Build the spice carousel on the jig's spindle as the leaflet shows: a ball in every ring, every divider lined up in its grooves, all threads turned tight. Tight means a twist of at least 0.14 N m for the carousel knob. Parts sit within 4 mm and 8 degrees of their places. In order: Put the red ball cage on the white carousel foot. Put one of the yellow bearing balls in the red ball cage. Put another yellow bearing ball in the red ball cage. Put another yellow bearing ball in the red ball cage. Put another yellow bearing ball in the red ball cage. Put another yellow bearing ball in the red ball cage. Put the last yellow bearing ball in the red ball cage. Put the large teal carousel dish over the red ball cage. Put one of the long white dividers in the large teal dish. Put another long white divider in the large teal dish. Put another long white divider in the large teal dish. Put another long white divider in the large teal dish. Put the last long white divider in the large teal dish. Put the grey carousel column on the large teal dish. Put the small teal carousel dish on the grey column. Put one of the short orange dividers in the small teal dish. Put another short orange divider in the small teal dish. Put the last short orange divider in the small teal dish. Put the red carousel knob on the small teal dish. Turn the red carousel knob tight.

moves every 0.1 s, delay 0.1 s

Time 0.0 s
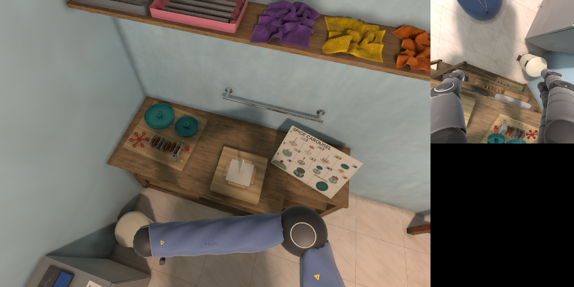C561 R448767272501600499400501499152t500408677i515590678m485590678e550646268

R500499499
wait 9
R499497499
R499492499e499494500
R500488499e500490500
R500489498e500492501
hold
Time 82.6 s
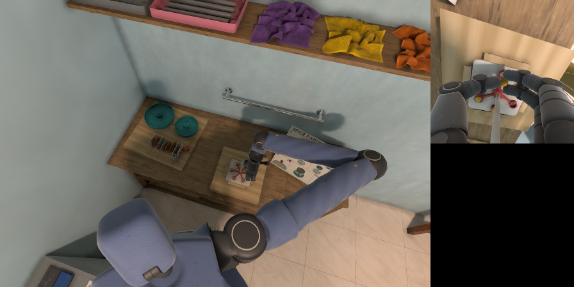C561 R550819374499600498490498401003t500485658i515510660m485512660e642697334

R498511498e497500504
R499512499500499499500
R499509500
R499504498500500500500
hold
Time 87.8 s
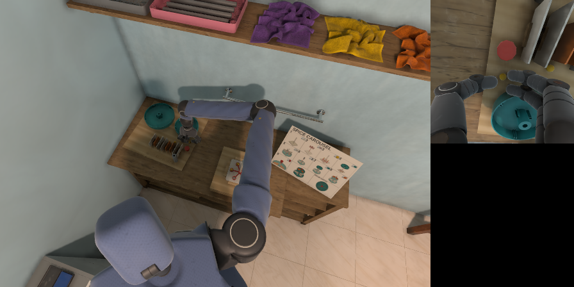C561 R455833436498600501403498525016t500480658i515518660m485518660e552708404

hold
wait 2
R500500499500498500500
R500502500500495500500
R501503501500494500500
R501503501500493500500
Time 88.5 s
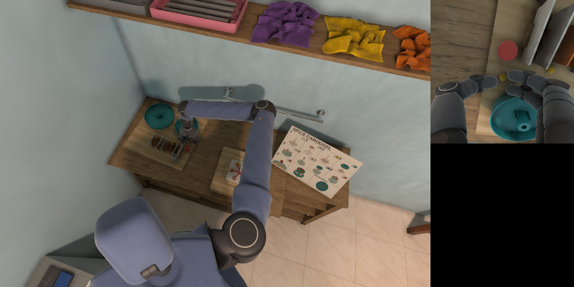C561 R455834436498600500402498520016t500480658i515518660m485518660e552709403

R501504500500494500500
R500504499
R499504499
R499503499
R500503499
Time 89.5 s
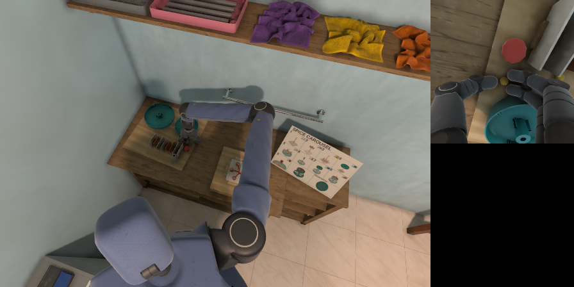C561 R456840437498600500401498514016t500480658i515518660m485518660e551712403

R499498499t500500501
hold
hold
hold
hold
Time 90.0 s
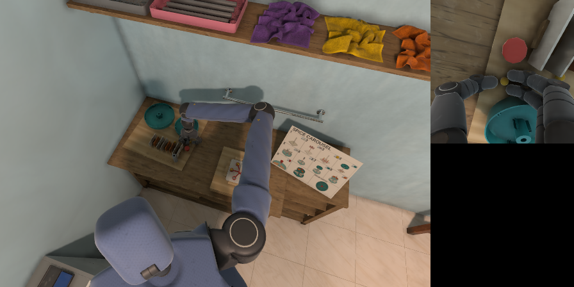C561 R455840437498600500401498514016t500480658i515518660m485518660e551712403

hold
R498499498t500505500i500495500m500495500
hold
Ri500495500m500495500
R499499499t500503500i500495500m500495500
Rt500503500i500495500m500495500
Rt500498500i500495500m500499500
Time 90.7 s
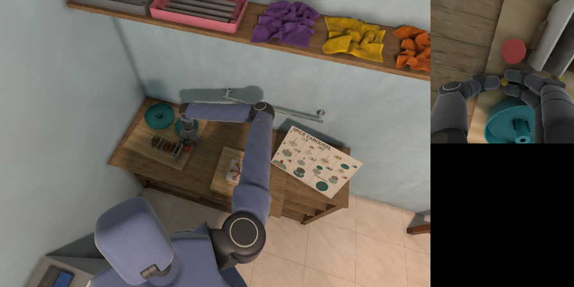C561 R455840437498600500401498514005t500485658i515512660m485513660e551712403

Rt500499500i500498500m500499500
Rt500501499i500499499m500498499
R500498499i500500499
R500489499t500503499
R504478499
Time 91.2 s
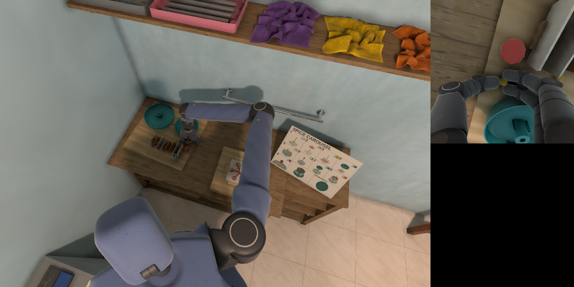C561 R455839436498600500401498514004t500485658i515510660m485511660e551711403

R520473498
R538475494
R546481480500499499500e545487487
R546486467e547489484
R541488456499499500500e548493481
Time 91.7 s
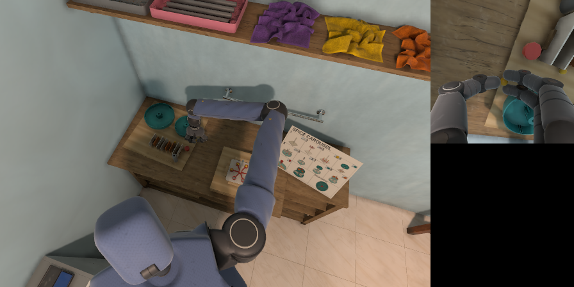C561 R471828431498600501401498513003t500485658i515511660m485511660e571704398

R536488451499499500500e544497480
R534488448e540495480
R532488447499499499500
R530488447
R530489446
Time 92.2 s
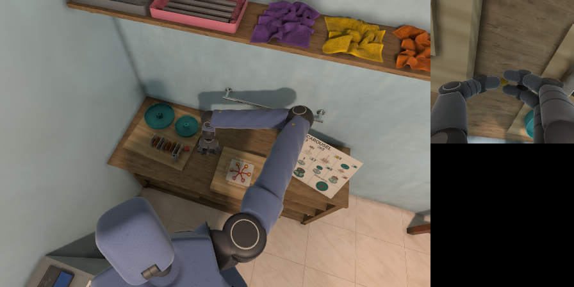C561 R491822404498600501401498512003t500485658i515511660m485511660e594701386

R531488446499499500500e535495475
R531488447499498500500
R532489448499498499500
R535489450499498499500
R539490453499497499500
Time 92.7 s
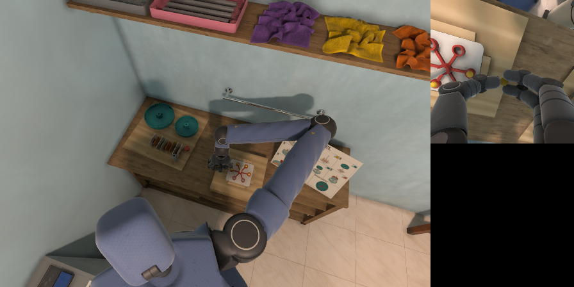C561 R508816376498600501400498509003t500485658i515511660m485511660e614699371

R543491459499495499500e546495454
R548495474499493499500e548493446
R550499490499492499500
R544504501499492500500
R534508505499494500500
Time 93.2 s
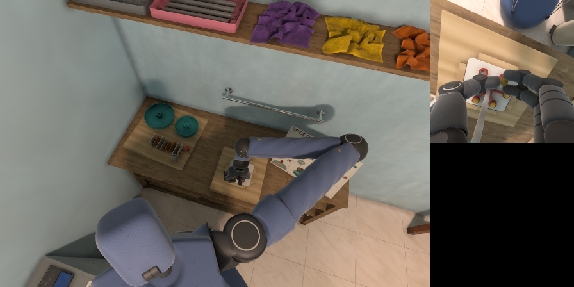C561 R533814362498600500400498497003t500485658i515511660m485511660e637697343

R520510504500496499500
R508511502
R501507500
hold
hold
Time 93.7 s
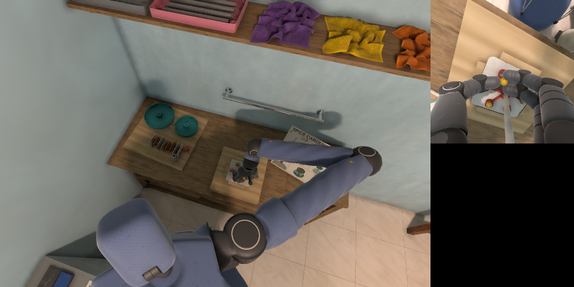C561 R541819363498600500400498492003t500485658i515511660m485511660e640698338

hold
hold
hold
R499505500
R499511500
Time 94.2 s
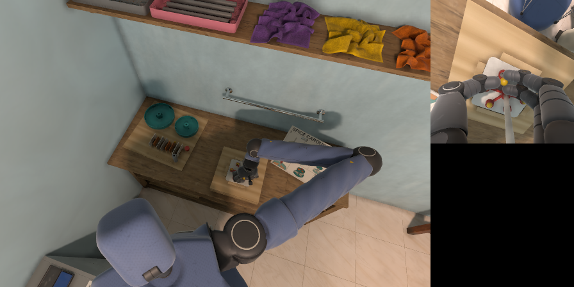C561 R541820363498600500400498492003t500485658i515511660m485511660e640698338

R499512499
R499509499
R500505498
hold
hold
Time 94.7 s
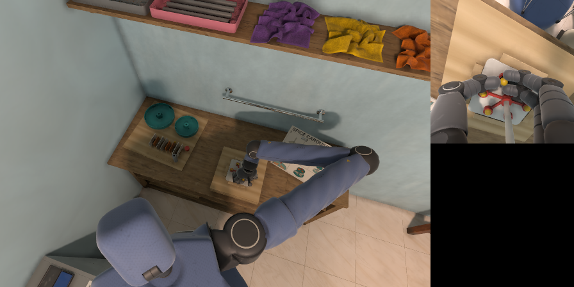C561 R541824363498600500400498492003t500485658i515511660m485511660e639700339

hold
Rt500501499m500499499
Rt500498500i500503500m500502500
Rt500496500i500507500m500506500
Rt500495501i500508500m500507500
Rm500506500
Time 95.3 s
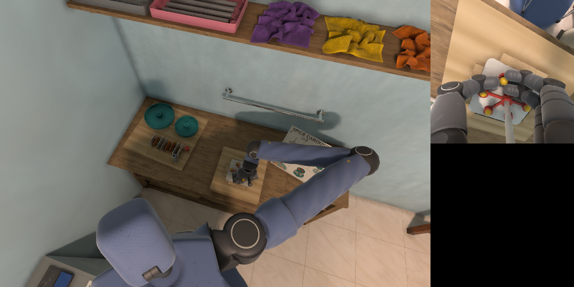C561 R541824363498600500400498492011t500482658i515516660m485516660e639700339

Rt500498500
Ri500501500m500501500
hold
R499495499
R499488499
R499482499
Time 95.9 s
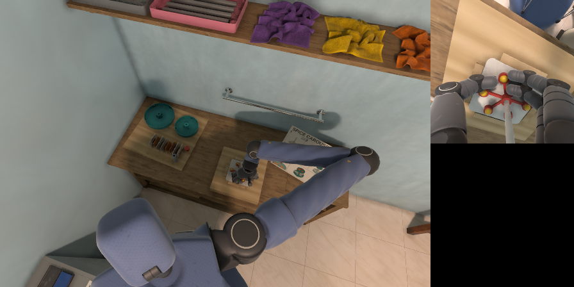C561 R541822364498600500400498492016t500480658i515519660m485519660e639699339

R499479499
R499481499
R499486499
R499491499
hold
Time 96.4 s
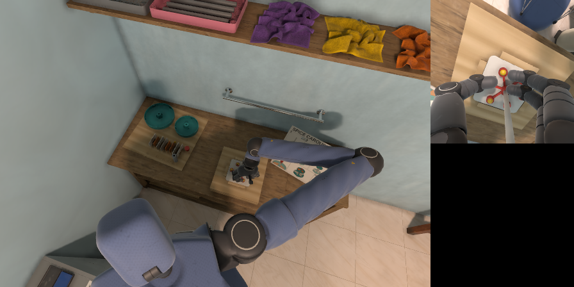C561 R541814363498600500400498493016t500480658i515519660m485519660e640697337

hold
hold
R490498496500498500500t500491500i500508500m500508500
R479498493500494499500t500484501i500517501m500517501e488499522
R465498490500491498500t500482508i500524514m500524514e475500541
R456497490500488498500t500477517i500527518m500527518
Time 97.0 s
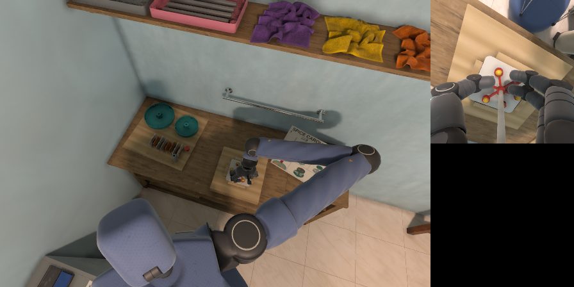C561 R535814362499600500401499487037t500469659i515529661m485529661e634697348

R452497491500486498500t500474516i500522513m500522513
R452497495501486498500t500472510i500520505m500520505
R453498502501485498500t500472503i500525502m500525502
R453498511501484497500t500474500i500531501m500531501
R455499522501484497500t500479500i500524501m500524501e449493542
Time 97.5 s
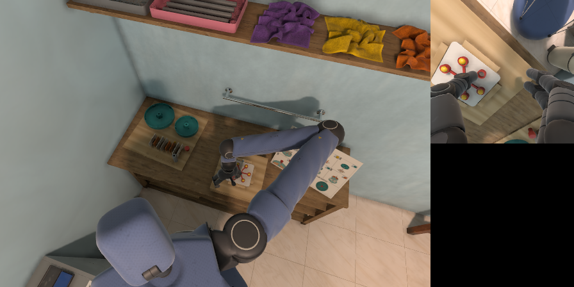C561 R510813361503600501408503461118t500428678i515568679m485568679e605700378

R459499531501483498500t500486500e450473535
R465499539502484498500t500494500i500507499m500507499e452458530
R470498545502485498500t500495499e459457522
R475498549502486498500e468471515
R478499551502487498500t500498499e478488510
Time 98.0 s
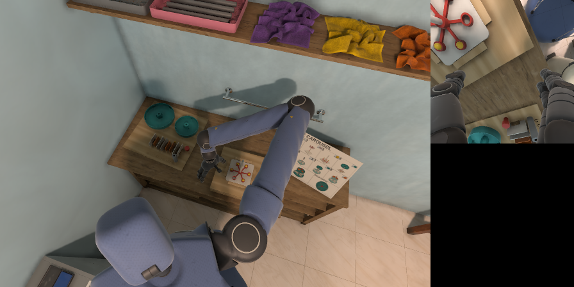C561 R490814382507600505424508436152t500409677i515590678m485589678e579683394

R478500551503487499500e481497508
R476501549503487499500e481501508
R473499548503488499500e477499509
R470499547503488499500e473498510
R467498545503487499500e471498510
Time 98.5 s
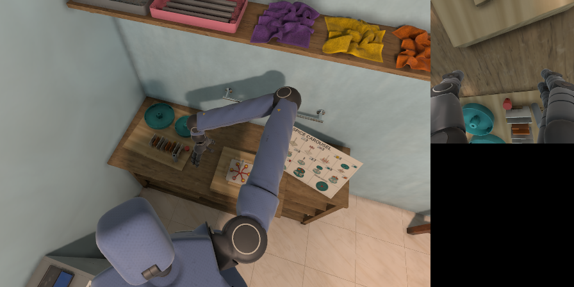C561 R478815410508599510442512420152t500408676i515590678m485590678e564681400

R465498543503487499500e468499510
R463499541503488499500
R460498539503488500500
R456498537503488500500
R455498534503488500500e462511508
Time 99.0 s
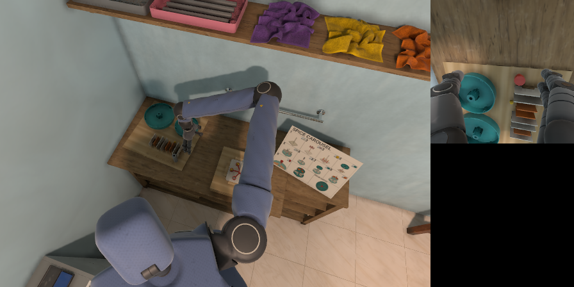C561 R458815434507599514463516409152t500408676i515590678m485590678e544681406

R455499533503488500500e461511507
R458499531503489500500e461506505
R461501527503490500500
R469505521503492500500
R479508514502494501500
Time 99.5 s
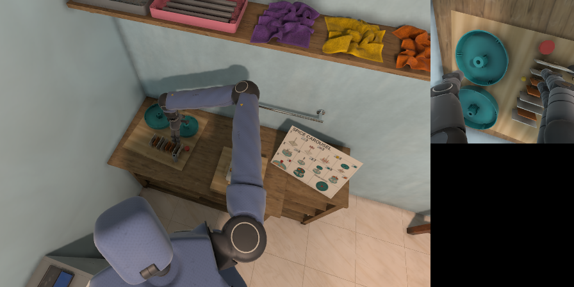C561 R436815452505598518482519403152t500408676i515590678m485590678e524684408

R491510505
R498508500
R499503499
hold
hold
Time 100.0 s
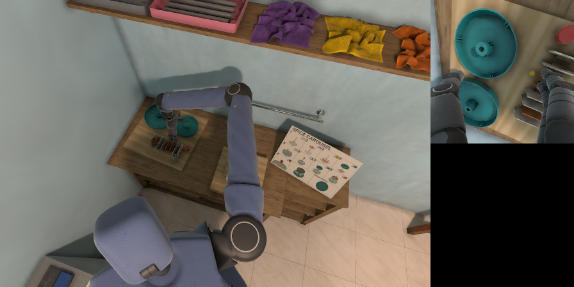C561 R432819455503598520486520403152t500408676i515590678m485590678e522686408

hold
hold
R500499499
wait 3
R499500499
R500502500
R500504501
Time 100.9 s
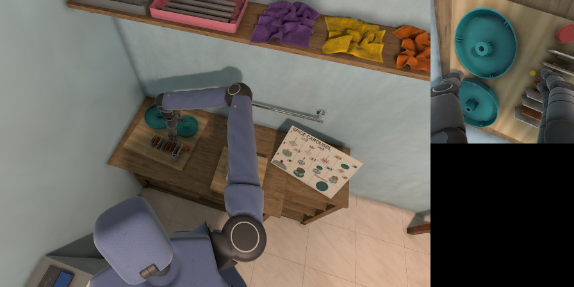C561 R432820455503598520486520403152t500408676i515590678m485590678e522687408

R500504501
R500504500
R500504499
R499504499
R499504499
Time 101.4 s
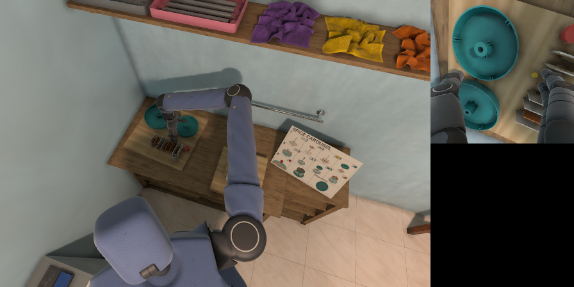C561 R432823455503598520486520403152t500408676i515590678m485590678e521689409

R499504499
R500504499
R500504499
R500504499
R499504499
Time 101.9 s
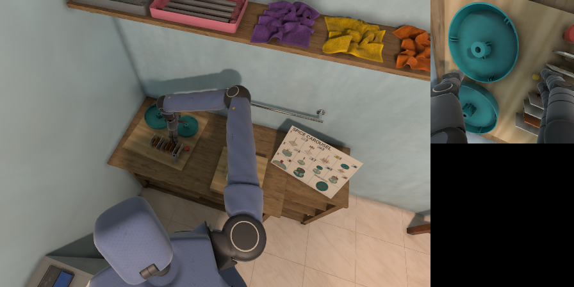C561 R432826455503598520486520403152t500408676i515590678m485590678e521691409

R499505498
R499503498
hold
R499499499
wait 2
R500498503
